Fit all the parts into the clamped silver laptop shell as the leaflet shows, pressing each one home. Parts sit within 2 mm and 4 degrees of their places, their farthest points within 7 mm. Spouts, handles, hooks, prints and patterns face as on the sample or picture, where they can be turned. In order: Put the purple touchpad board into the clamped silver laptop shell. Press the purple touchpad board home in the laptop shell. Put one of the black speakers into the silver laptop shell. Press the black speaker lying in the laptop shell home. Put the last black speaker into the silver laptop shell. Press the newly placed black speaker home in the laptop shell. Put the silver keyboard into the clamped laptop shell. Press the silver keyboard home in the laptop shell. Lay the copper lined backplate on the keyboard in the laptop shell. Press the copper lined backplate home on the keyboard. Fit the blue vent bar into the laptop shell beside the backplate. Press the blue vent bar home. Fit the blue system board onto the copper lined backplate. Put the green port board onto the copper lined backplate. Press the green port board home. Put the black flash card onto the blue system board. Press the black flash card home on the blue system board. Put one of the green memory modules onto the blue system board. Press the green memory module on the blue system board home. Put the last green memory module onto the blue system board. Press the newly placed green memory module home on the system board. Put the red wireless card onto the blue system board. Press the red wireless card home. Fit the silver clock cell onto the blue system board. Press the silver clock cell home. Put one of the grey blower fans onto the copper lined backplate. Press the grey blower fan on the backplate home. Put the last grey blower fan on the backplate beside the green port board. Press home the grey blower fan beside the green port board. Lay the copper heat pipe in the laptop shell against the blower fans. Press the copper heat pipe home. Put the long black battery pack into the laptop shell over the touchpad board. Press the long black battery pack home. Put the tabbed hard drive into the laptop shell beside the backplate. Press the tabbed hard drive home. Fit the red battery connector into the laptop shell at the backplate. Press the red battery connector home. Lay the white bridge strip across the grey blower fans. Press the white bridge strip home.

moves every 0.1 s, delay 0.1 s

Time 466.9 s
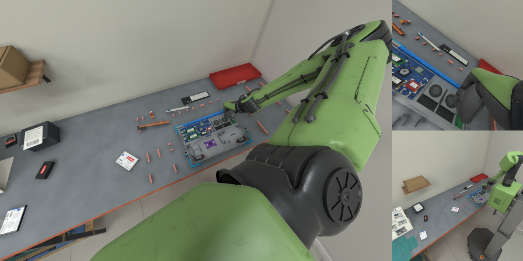C559 R541652364501600496459504591000t521544581i516553626m506544574r490540566e586541325

hold
R500501500
hold
hold
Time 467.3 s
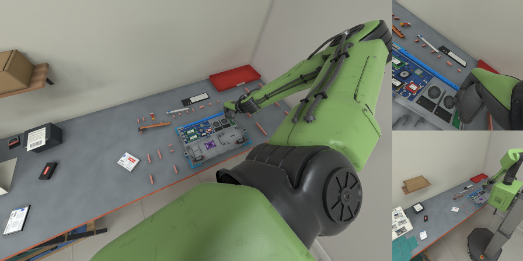C559 R541652364501600495459505591000t521544581i518547624m506544574r490540566e586541325

hold
Rt500501507i498509503
Rt499493527i497528505
Rt496470542i497541503
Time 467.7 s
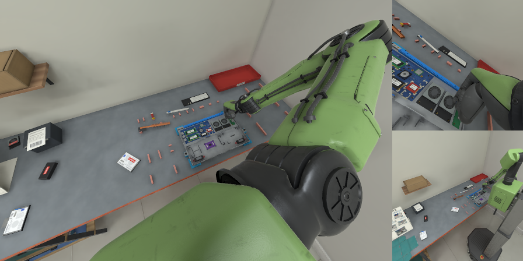C559 R541652364501600495459505591000t521545585i517551626m506544574r490540566e586541325

Rt495447534i499548498
Rt496453517i500535495
Rt498471501
Rt499488498
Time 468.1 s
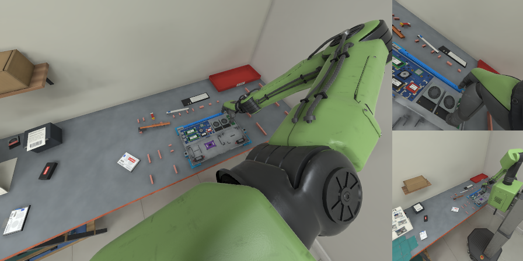C559 R541652364501600496459505591063t515495625i515602625m506544574r490540566e586541325

hold
hold
B494500505
B484500514
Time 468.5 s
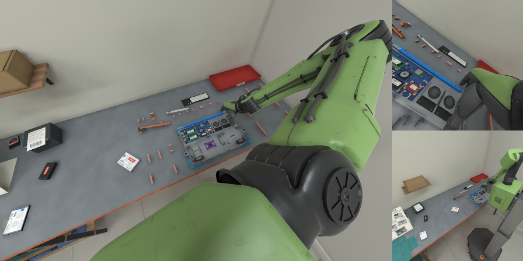C559 R541652364501600496459505591072t515487623i515605624m506544574r490540566e586541325

R501499499 B471499526
R501498497 B459499536
B449498544
B441497550
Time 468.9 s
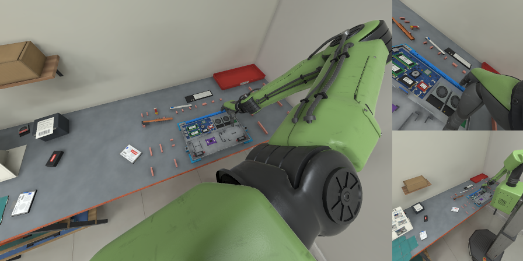C559 R542652364501600495459505591072t515487623i515605624m506544574r490540566e586541323

R500499499 B435497556
B431496558
R500499500 B430496559
R500499500 B432496559
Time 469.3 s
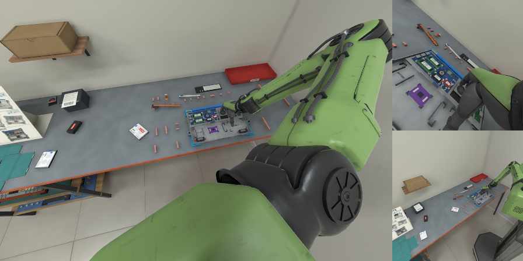C559 R541652364501600495459505591072t515487623i515605624m506544574r490540566e586541324

B436497554
B441497550
B449498543
B459498535
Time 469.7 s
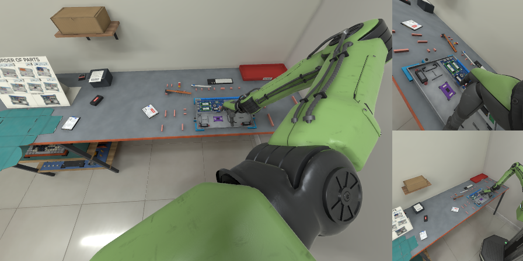C559 R541652364501600496459505591072t515487623i515605624m506544574r490540566e586541325

R500500501 B470499525
R500501502 B482499515
R501502501 B496499507
B512500512
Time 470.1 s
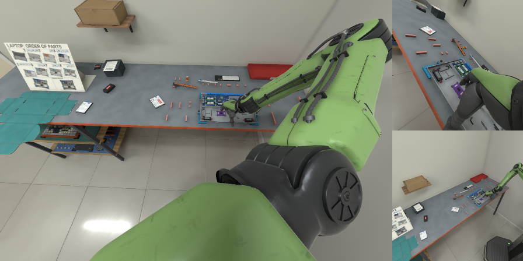C559 R541652364501600496459505591072t515487623i515605624m506544574r490540566e586541326

B528500527
R496501503 B542501545
R495501504 B553502557
B560503564
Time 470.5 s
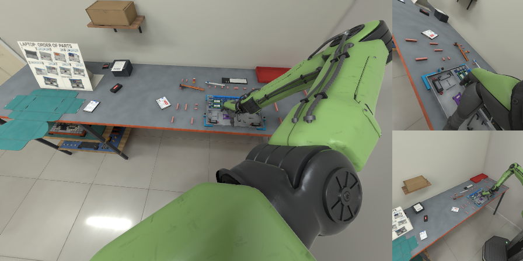C559 R541652364501600496459505591072t515487623i515605624m506544574r490540566e581541330

B562504564
B558503561
B549503551
B536502537
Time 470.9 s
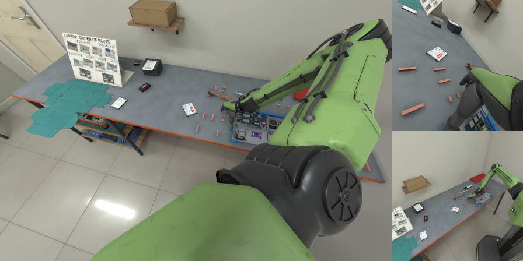C559 R541653363502600495459505591072t515487623i515605624m506544574r490540566e583541327

B520501522
hold
R503498496
R503499497
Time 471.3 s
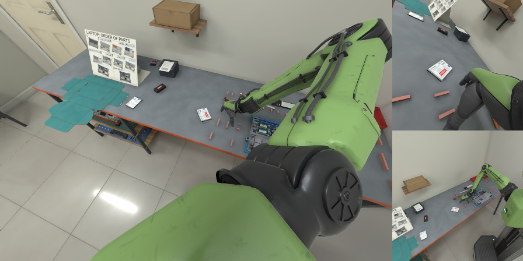C559 R541653364502600495459505591072t515487623i515605624m506544574r490540566e586541325

hold
hold
hold
hold
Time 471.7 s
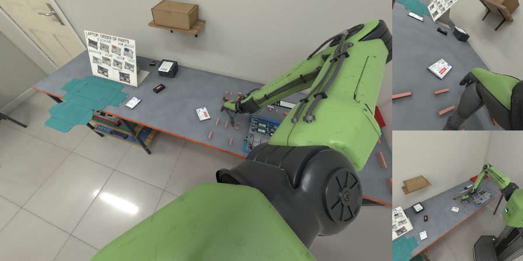C559 R542653364502600495459505591072t515487623i515605624m506544574r490540566e586541325

hold
R506498505503503501500t500511502i500492502
R512496511506506501500t500515502i500489502
R520494517509509502500t500514501i500488501
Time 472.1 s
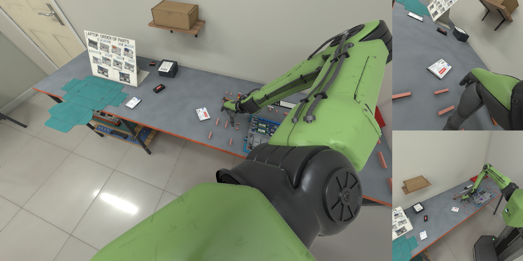C559 R543652365501600498462502592065t515492624i515601625m506544574r490540566e590543322

R525493520511512503500i500489495
R527494521512514503500i500490491
R527496520512514502500t500500497i501488482
R525498519511515502500t500505493i501490486
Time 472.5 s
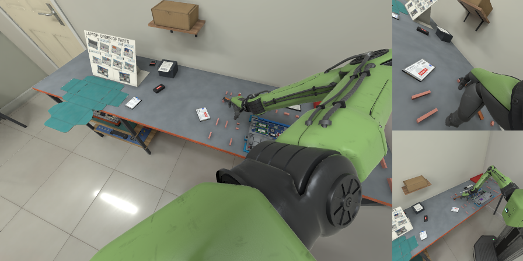C559 R551650373498599511476489596046t515504625i515586621m506544574r490540566e598551313

R523499518510516502500t501511485i501490491
R521500517509516501500t501511484i502490498
R518501518508517501500t501510488i502488500
R514502518507518502500t501509495i502488501
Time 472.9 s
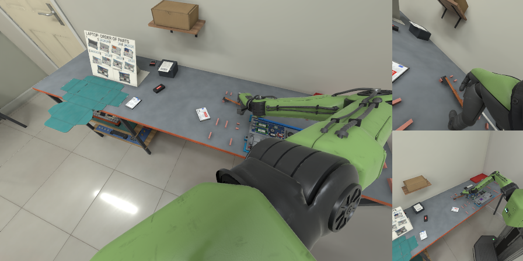C559 R562649382500596526500474596027t516516609i517571607m506544574r490540566e604571298

R511502520506518502500t501510498i500495500
R508501522505518501500t501510500i500496500
R506498524503518502500t501508500
R504494525502517502500t500505500i500499500
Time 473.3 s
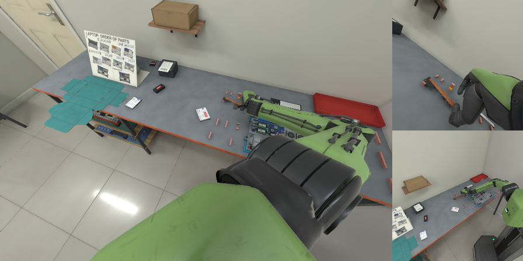C559 R567650390505594533525467591011t517527607i518562608m506544574r490540566e598591294

R503490525502516502500t500501498i501494497m500500499r500500499
R502488521501514502500t500499500i500499500m500499500r500500501
R502489516501510502500t500503500m500500501r500500501
R502492508500506501500t500505499i500497499m500500499r500500499
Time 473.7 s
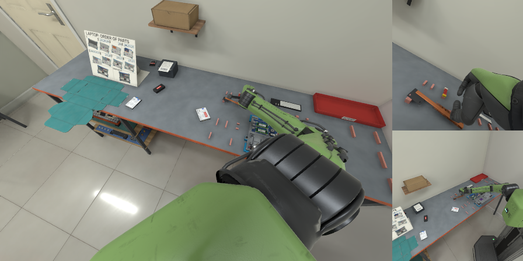C559 R568647399509594533545467583006t518530606i518559607m506543574r490540566e589600298

R502496503500502500500t500502500i500501500m500501500r500500499
Rt500501500
Rm500500501r500500501
hold
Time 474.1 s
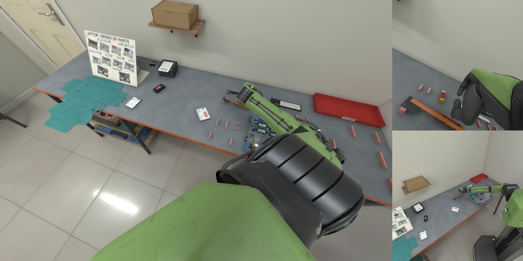C559 R568646400510594532547467582004t517533606i518560607m506544574r490540565e588600299

hold
R499502499
R499508499e500508500
R500517500e500517500
R500525500e499524500
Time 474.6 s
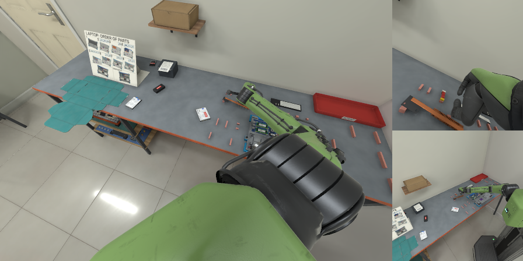C559 R568646400509594532547467582004t517533606i518560607m506544575r490540566e588601299

R500528501e498526500
R499527500e499525500
R499523500e500524500
R499517500e502521501
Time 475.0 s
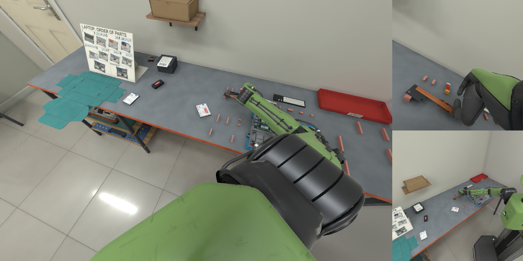C559 R568647400509594532547468582004t517533606i518560607m506544575r490540566e588602299

R500509500e502512501
hold
hold
hold
